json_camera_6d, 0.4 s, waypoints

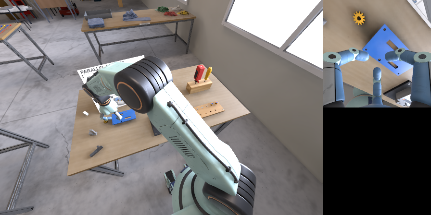R -296 60 684, 0 59 81, 86 -42 31, 36, tips 0 -26 133, 22 13 132, -22 13 133. Base. Camera 658, 0 -58 -81
{"arm": {"position": [-0.296, 0.060, 0.684], "rotation": [-0.518, -0.694, 0.499, 0.855, -0.417, 0.307], "gripper": 0.036, "thumb": [0.000, -0.026, 0.133], "index": [0.022, 0.013, 0.132], "middle": [-0.022, 0.013, 0.133]}, "base": [0.000, 0.000, 0.000]}

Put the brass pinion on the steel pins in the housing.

{"arm": {"position": [-0.376, 0.078, 0.700], "rotation": [-0.505, -0.704, 0.500, 0.863, -0.409, 0.296], "gripper": 0.037, "thumb": [0.000, -0.027, 0.133], "index": [0.023, 0.013, 0.132], "middle": [-0.023, 0.013, 0.133]}, "base": [0.000, 0.000, 0.000]}
